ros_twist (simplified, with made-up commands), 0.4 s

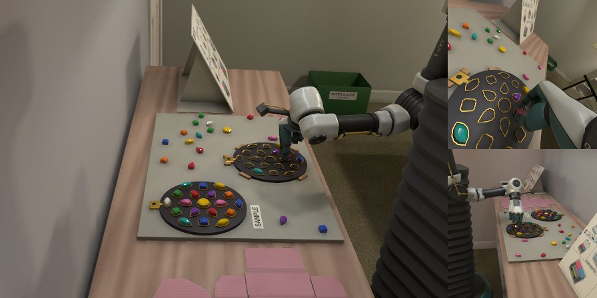R 332 -362 844, 0 0 -100, -32 -95 0, 4, tips 16 33 125, 16 60 126, 7 44 68, -10 41 61, -22 40 55. Base. Camera 951 680 1510, -34 -81 -49, -93 35 6

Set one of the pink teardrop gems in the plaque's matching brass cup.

twist: {linear: {x: 0.003, y: -0.001, z: -0.016}, angular: {x: -0.02, y: 0.00, z: -0.04}}
gripper: {position: 0.000}
thumb: {thumb_x: 0.000, thumb_y: 0.000, thumb_z: 0.000}
index: {index_x: 0.000, index_y: 0.000, index_z: 0.000}
middle: {middle_x: 0.000, middle_y: 0.000, middle_z: 0.000}
ring: {ring_x: 0.000, ring_y: 0.000, ring_z: 0.000}
little: {little_x: 0.000, little_y: 0.000, little_z: 0.000}
cmd_vel: {linear: {x: 0.000, y: 0.000}, angular: {z: 0.000}}
